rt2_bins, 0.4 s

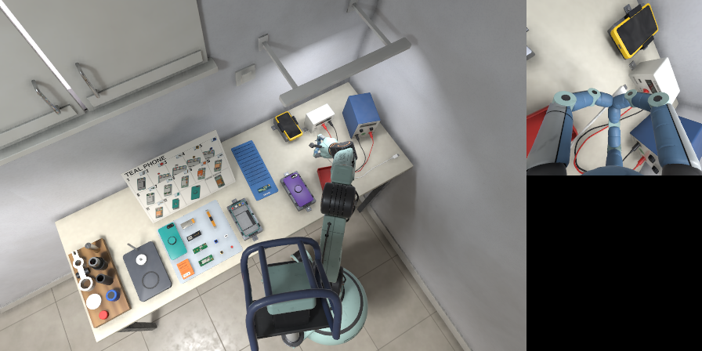R 424 -390 115, 59 -11 -80, 20 -94 27, 1, tips 0 -10 132, 5 2 131, -9 5 132. Base. Camera -10 294 1596, 29 -24 -92, -61 -79 1

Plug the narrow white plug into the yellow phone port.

0 156 152 87 119 118 135 255 128 128 128 128 128 128 129 127 128 128 128 128
